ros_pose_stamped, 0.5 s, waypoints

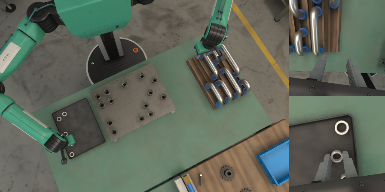R 631 -373 880, 0 0 -100, 14 -99 0, 24. L 435 441 1077, 0 0 -100, 0 -100 0, 42. Base. Camera 784 20 2081, -23 7 -97, 32 95 -1
right_pose: {position: {x: 0.6307, y: -0.3730, z: 0.8805}, orientation: {x: 0.998, y: 0.070, z: -0.003, w: 0.002}}
right_gripper: {position: 0.0243}
left_pose: {position: {x: 0.4346, y: 0.4413, z: 1.0771}, orientation: {x: 1.000, y: -0.001, z: -0.002, w: 0.001}}
left_gripper: {position: 0.0419}
base: {forward: 0.0000, left: 0.0000, turn_left: 0.000}

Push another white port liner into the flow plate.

right_pose: {position: {x: 0.6269, y: -0.3677, z: 0.8971}, orientation: {x: 0.998, y: 0.070, z: -0.003, w: 0.003}}
right_gripper: {position: 0.0184}
left_pose: {position: {x: 0.4345, y: 0.4413, z: 1.0772}, orientation: {x: 1.000, y: -0.001, z: -0.002, w: 0.001}}
